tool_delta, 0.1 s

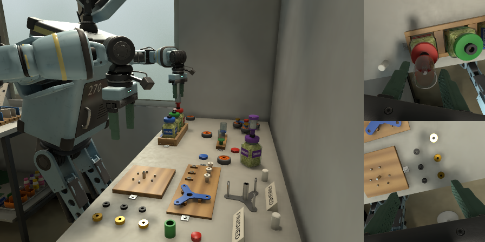R -159 229 692, 0 100 1, -24 1 -97, 80. L -20 287 1467, 0 100 -1, -60 0 -80, 46. Base. Camera 494, 0 28 96, 100 0 0

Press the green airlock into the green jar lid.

R500500500 L502502471 B500500500
